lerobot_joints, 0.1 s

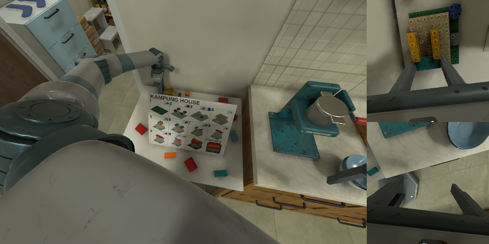R joints 122 65 -136 130 89 -69 61, 443 -359 311, 0 0 -100, 0 -100 0, 128. L joints 50 52 -66 61 74 -71 -54, 616 556 52, 0 0 -100, -87 -50 0, 63. Torso joints 829. Base. Head 34 58. Camera 112 39 800, 43 30 -85, 56 -83 0
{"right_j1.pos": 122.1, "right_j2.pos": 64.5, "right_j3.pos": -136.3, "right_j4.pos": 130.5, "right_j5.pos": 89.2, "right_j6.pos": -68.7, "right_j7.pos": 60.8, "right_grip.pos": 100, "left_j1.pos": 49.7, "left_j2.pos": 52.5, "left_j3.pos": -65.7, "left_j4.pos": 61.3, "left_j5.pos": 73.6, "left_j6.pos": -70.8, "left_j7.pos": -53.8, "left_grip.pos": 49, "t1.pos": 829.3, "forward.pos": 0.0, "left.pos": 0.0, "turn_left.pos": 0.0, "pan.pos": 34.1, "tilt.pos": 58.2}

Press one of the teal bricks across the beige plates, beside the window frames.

{"right_j1.pos": 122.1, "right_j2.pos": 64.6, "right_j3.pos": -136.3, "right_j4.pos": 130.5, "right_j5.pos": 89.2, "right_j6.pos": -68.7, "right_j7.pos": 60.9, "right_grip.pos": 100, "left_j1.pos": 49.0, "left_j2.pos": 54.1, "left_j3.pos": -66.7, "left_j4.pos": 65.0, "left_j5.pos": 73.7, "left_j6.pos": -70.3, "left_j7.pos": -51.4, "left_grip.pos": 41, "t1.pos": 829.4, "forward.pos": 0.0, "left.pos": 0.0, "turn_left.pos": 0.0, "pan.pos": 34.1, "tilt.pos": 58.2}
